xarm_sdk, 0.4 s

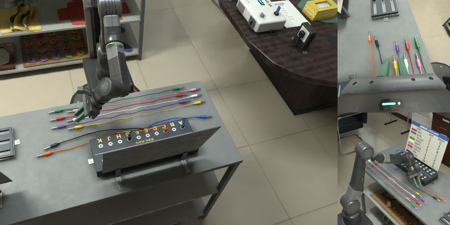R 521 -233 90, -6 -65 -76, -100 9 1, 23. Base. Camera 1375 -250 1232, -54 29 -79, 33 94 12
arm.set_servo_cartesian([520.6, -233.4, 90.4, 179.5, -40.7, -94.7])
arm.set_gripper_position(175)
base.move(0.0, 0.0, 0.0)

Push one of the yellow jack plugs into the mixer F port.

arm.set_servo_cartesian([519.8, -233.1, 53.8, 180.1, -45.8, -90.0])
base.move(-0.1, 0.0, 0.0)
